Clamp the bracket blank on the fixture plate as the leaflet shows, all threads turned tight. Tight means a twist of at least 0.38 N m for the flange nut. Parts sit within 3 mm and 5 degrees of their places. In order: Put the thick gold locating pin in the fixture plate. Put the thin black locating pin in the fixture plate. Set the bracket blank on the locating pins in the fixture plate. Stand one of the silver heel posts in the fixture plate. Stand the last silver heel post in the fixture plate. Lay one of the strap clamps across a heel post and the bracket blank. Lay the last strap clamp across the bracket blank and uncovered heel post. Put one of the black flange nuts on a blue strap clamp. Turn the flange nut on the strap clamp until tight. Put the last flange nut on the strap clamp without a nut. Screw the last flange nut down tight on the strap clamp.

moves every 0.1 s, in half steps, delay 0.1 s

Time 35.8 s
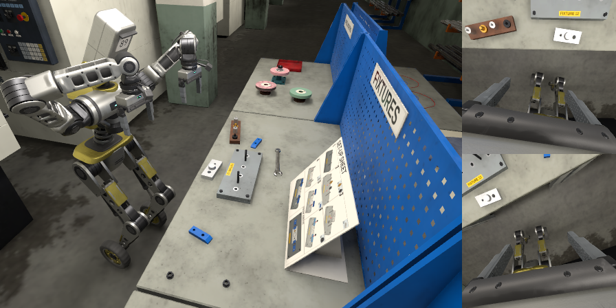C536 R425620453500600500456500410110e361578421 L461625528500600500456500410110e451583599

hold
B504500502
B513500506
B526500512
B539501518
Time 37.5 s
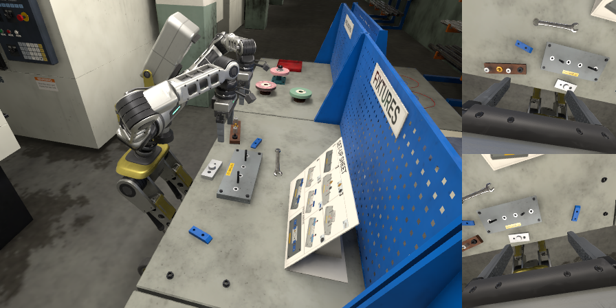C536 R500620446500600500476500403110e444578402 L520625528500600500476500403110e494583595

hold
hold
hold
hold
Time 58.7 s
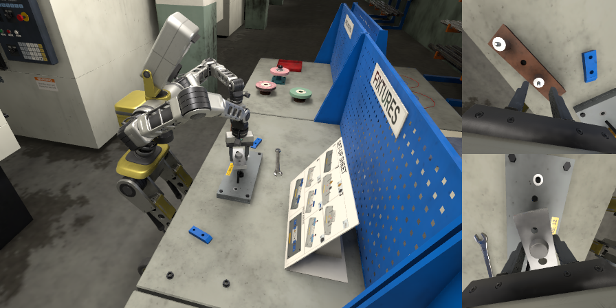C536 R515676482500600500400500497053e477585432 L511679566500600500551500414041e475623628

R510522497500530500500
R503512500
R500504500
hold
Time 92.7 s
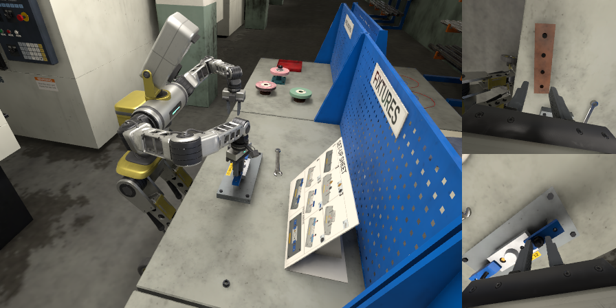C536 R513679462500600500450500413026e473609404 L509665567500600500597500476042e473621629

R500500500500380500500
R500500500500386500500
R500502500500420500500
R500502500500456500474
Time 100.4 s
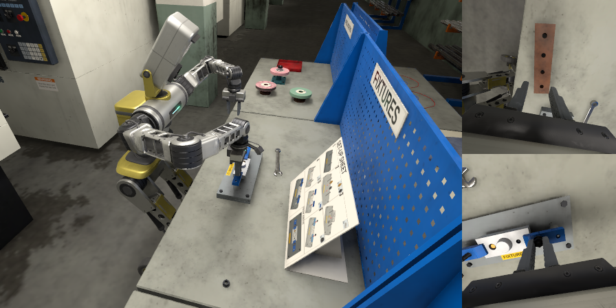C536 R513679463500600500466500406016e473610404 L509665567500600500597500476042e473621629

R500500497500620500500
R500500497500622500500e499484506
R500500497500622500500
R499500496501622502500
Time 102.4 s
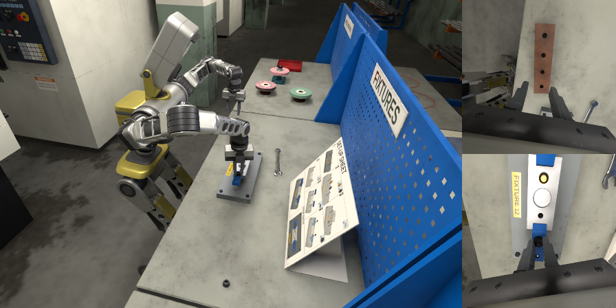C536 R513679462501600500600499496016e471590413 L509665567500600500597500476042e473621629

R500500500500516500500
R500500500500506500500
hold
R500500500500492500500
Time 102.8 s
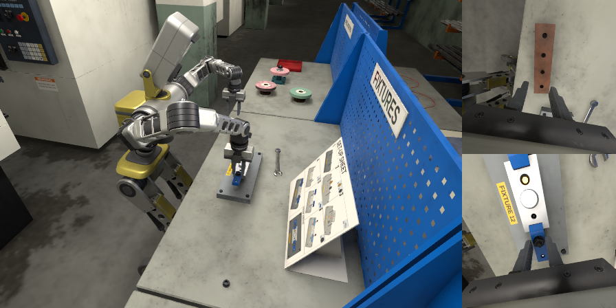C536 R513679462500600500597500476026e471589415 L509665567500600500597500476042e473621629

R500500500500450500500
R500500500500404500500
R500500500500382500500
R502500499500380500500
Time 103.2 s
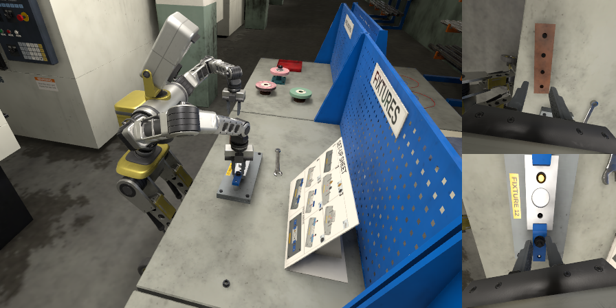C536 R513679462500600500599500512026e471592413 L509665567500600500597500476042e473621629

R500500500500378500500e502520486
R500500500500378500500
R500500500500378500500
R500500500500380500500
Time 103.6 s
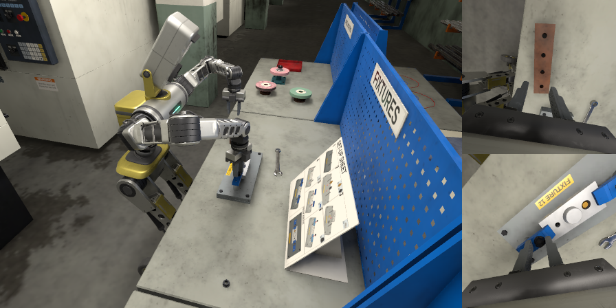C536 R513679462500600500544500590026e472598408 L509665567500600500597500476042e473621629

R500500500500380500500e500518490
R500500500500378500500
R500500500500378500500
R500500500502378499500e501518492
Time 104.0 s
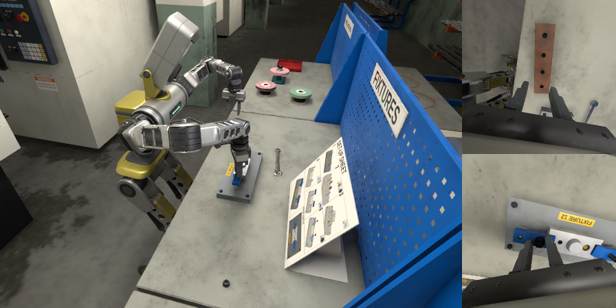C536 R513679462500600500458500591026e473603406 L509665567500600500597500476042e473621629

R500500500500378500500
R500500500500386500492
R500502500500420500500
R500500500500458500500
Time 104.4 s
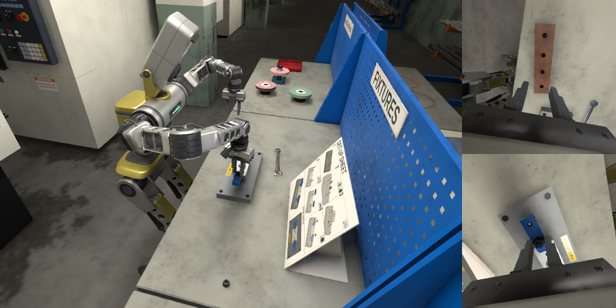C536 R513679462500600500404500529018e473606405 L509665567500600500597500476042e473621629

R500504500500484500500
R500506500500496500482
R500506500
R498506501500508500500e500494503
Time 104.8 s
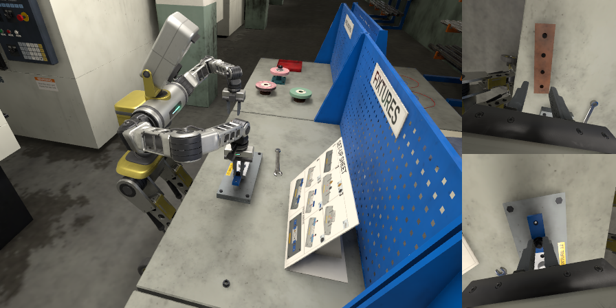C536 R513679462500600500402500518016e473606405 L509665567500600500597500476042e473621629

R498508501501546502500e501492504
R498512501501588502500e502490506
R500514500500610500500
R500516500500614500500
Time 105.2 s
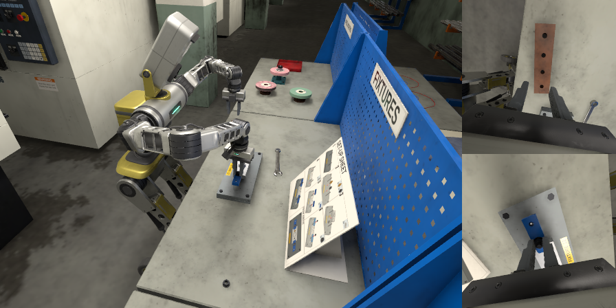C536 R513680462500600500412500547016e473604405 L509664567500600500597500476042e473621628

R500518500500616500500
R500522500501616502500e503490510
R500524500501616502500
R500524500500616503500
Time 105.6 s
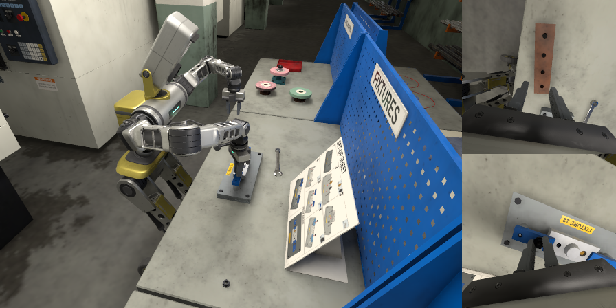C536 R513680462501600500475500597016e473602407 L508665567500600500597500476042e473621629

R500526497501616502500
R500528497501616502500
R500530497501616502500e506490515
R500530497501614502500
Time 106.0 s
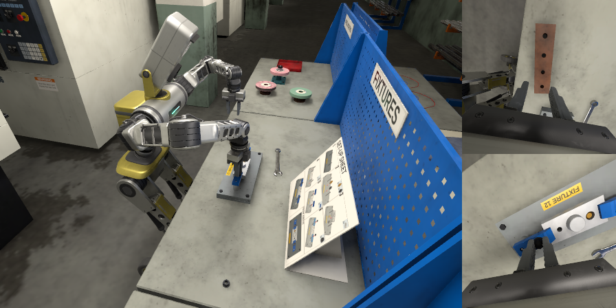C536 R513680463501600500563499578016e472597410 L508665567500600500597500476042e473621629

R500530497501616502500
R500530497501612502500
R499530496501582502500
R498530497501548502500
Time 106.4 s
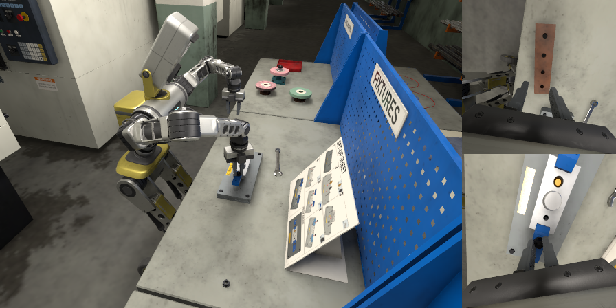C536 R513680462501600500599499512017e472593412 L508665567500600500597500476042e473621628

R499530498501522502500
hold
hold
R498514501501506502510
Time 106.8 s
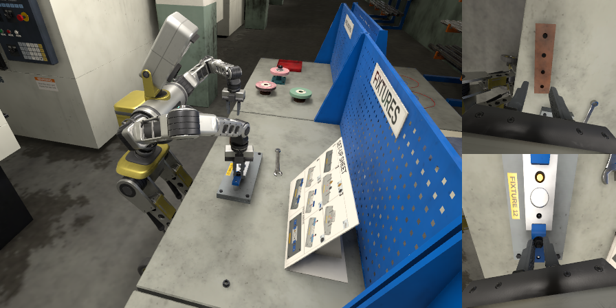C536 R513680462501600500600499500018e472593412 L508665567500600500597500476042e473621628

R497494500501504502500
R498464494500500500500
R498428484499488498500
R494422447500458500500
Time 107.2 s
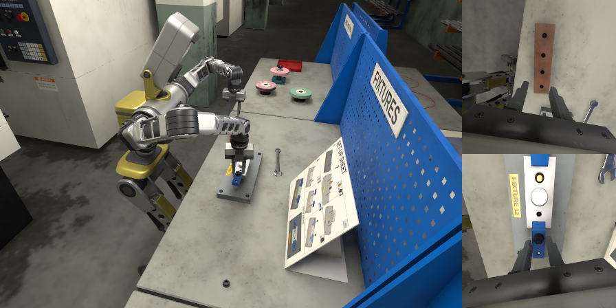C536 R513675461500600500600500501028e470592411 L509665567500600500597500476042e473621629

R492432410500428500500
R490454387500408500500e430518424
R486476379500398500500e431532429
R487492376498394501500e434540436
